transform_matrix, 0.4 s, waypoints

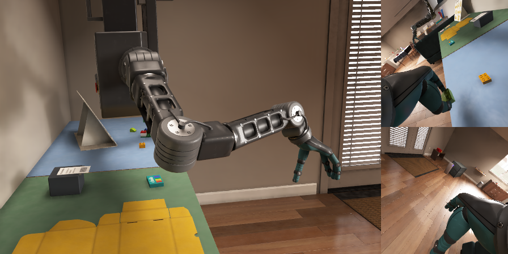R 506 -406 926, 0 0 -100, 100 0 0, 96, tips 15 -12 123, 21 106 124, 4 106 125, -13 107 122. L 243 622 905, 1 -2 -100, -8 100 -2, 14, tips 15 -27 124, 15 -69 125, 7 -45 63, -11 -43 56. Base. Camera -94 -1312 1334, 24 94 -23, 97 -25 -3
right matrix: -0.001 1.000 0.001 0.506 1.000 0.001 0.001 -0.406 0.001 0.001 -1.000 0.926; gripper: 0.096; thumb: 0.015 -0.012 0.123; index: 0.021 0.106 0.124; middle: 0.004 0.106 0.125; ring: -0.013 0.107 0.122
left matrix: -0.997 -0.081 0.006 0.243 -0.082 0.996 -0.021 0.622 -0.004 -0.021 -1.000 0.905; gripper: 0.014; thumb: 0.015 -0.027 0.124; index: 0.015 -0.069 0.125; middle: 0.007 -0.045 0.063; ring: -0.011 -0.043 0.056
base: 0.000 0.000 0.000

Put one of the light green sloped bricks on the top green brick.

right matrix: 0.000 1.000 0.000 0.506 1.000 0.000 -0.001 -0.406 -0.001 0.000 -1.000 0.926
left matrix: -0.755 -0.656 0.010 0.232 -0.656 0.755 -0.015 0.663 0.002 -0.018 -1.000 0.934; gripper: 0.000; thumb: 0.016 -0.041 0.120; index: 0.017 -0.054 0.121; ring: -0.011 -0.043 0.055
